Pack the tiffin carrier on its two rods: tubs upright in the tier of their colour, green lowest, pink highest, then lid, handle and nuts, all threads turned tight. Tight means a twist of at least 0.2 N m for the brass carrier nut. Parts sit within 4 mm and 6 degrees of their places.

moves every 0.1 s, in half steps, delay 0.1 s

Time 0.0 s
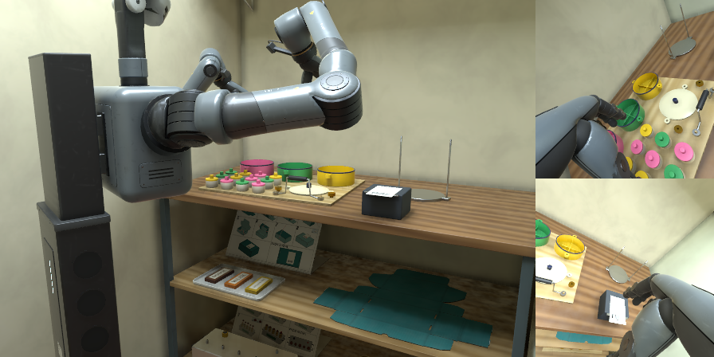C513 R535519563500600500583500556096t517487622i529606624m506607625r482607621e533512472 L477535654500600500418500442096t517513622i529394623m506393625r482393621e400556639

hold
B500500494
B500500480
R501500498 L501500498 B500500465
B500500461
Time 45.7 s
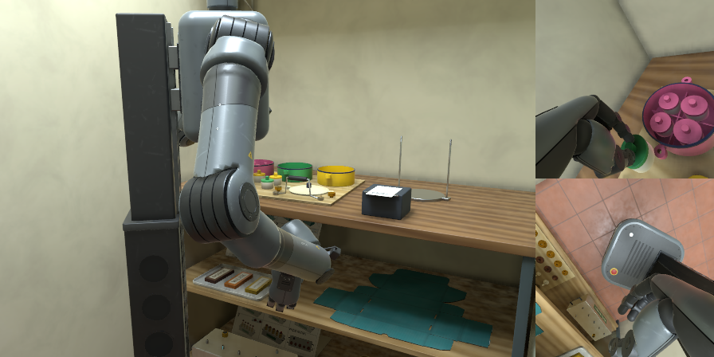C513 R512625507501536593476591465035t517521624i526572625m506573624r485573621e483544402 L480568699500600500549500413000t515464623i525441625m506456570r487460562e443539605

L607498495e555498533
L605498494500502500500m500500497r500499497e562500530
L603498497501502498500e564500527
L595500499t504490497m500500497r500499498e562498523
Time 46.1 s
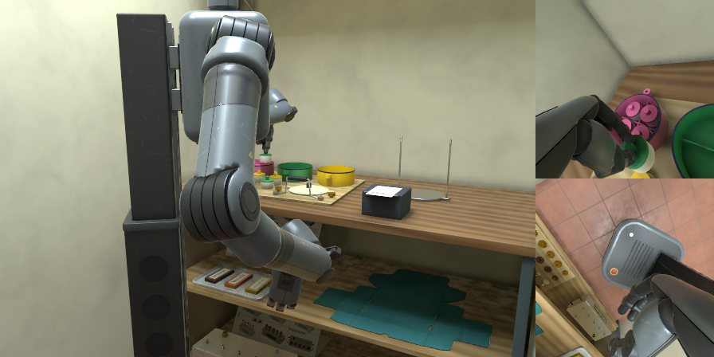C513 R512625507501536593476591465035t517521624i526572625m506573624r485573621e483544401 L506569699500600500547500412000t515464623i525442625m506456566r487459558e457538612

L572500498500502500500
L543500498
L518498498i499512495m500499499r500499499
L504498498
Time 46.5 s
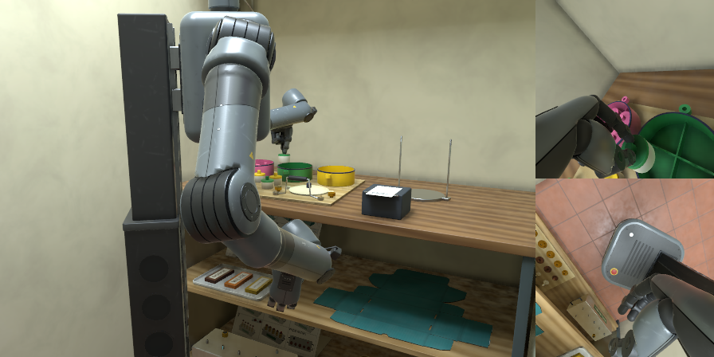C513 R512625507501536593476591465035t517521624i526572625m506573624r485573621e483544401 L517569699499600500546500411000t516464623i525442625m506456564r487458557e465538614

L500498500501502498500
hold
hold
L499524497
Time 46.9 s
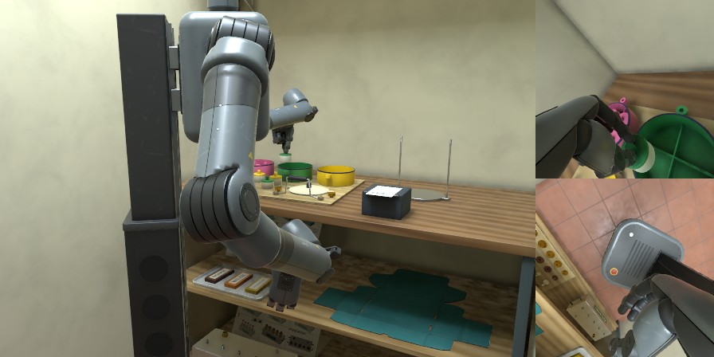C513 R512625507501536593476591465035t517521624i526572625m506573624r485573621e483544401 L517569699500600500546500411000t516465623i524442625m506455563r486458556e464538614

L501548496
L501560496
L502562494
L501550496
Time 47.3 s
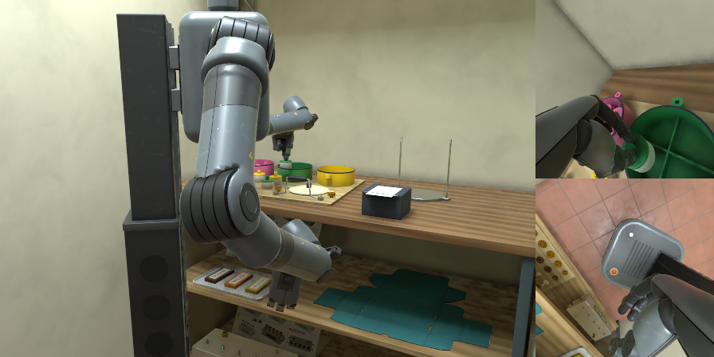C513 R512625507501536593476591465035t517521624i526572625m506573624r485573621e483544401 L517579698500600500546500411000t516465623i524442625m506455563r486457556e465541611

L499532497
L501514498
hold
hold
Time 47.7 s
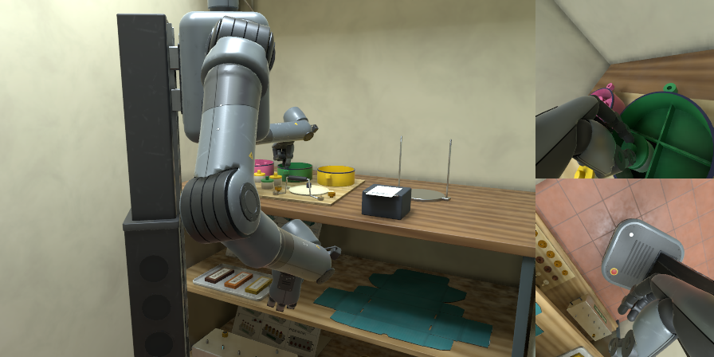C513 R512625507501536593476591465035t517521624i526572625m506573624r485573621e483544401 L517585697500600500546500411000t516465623i524442625m506455563r486457556e465542610

hold
hold
Lt502494499i500506498
Lt501500500i500501500
Lt500501500i500499500
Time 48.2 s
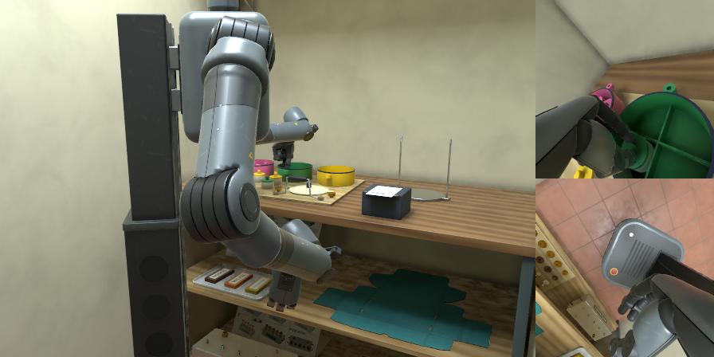C513 R512625507501536593476591465035t517521624i526572625m506573624r485573621e483544401 L518585697500600500546500411001t516466624i525441625m506455563r486457556e465542610

Lt500501500i500498500
Lt500502500i500498500
Lt500502500i500498500
Lt500505500i500496500m500501504r500501504
Lt501504500m500502507r500502506
